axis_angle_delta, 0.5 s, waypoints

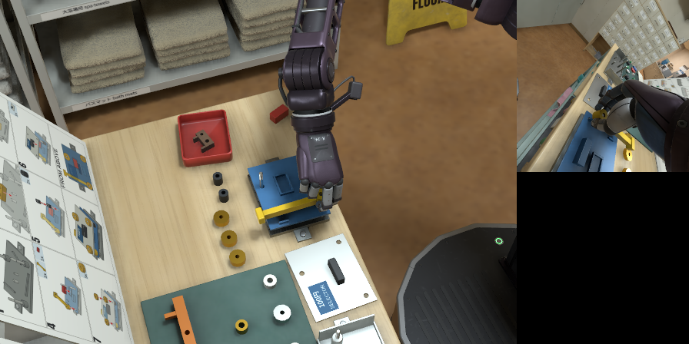R 467 -63 911, 10 3 -99, 10 99 4, 13, tips 13 25 104, 20 51 105, 5 51 105, -8 36 47, -18 35 43. Base. Camera 766 552 1923, -18 -56 -81, -94 34 -3

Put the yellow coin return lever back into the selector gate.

position: -0.1 -0.1 -0.5; rotation: 0.21 -0.91 0.36 2.6; gripper: 0.0; thumb: -0.1 1.0 -0.3; index: 0.0 -0.2 0.0; middle: 0.0 -0.8 -0.4; ring: 0.0 0.0 0.0; little: 0.1 -0.1 0.1
base: 0.0 0.0 0.0
